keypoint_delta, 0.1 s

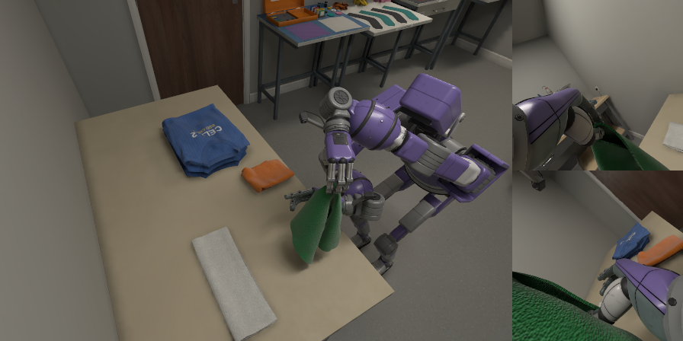R 143 717 514, -84 7 -54, -55 0 84, 53, tips 15 20 125, 21 104 125, 4 73 125, -12 75 122. L 194 554 465, -1 86 -50, 2 50 86, 0, tips 15 -42 122, 21 -57 125, 4 -56 124, -12 -53 122. Base. Camera 1697, 1 73 69, 100 -2 0

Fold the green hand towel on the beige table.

R503500494493500508502500501t500504500i500500500m500495500r500494500 L500500500t502484493i499509497m500503498r500500500 B500500500
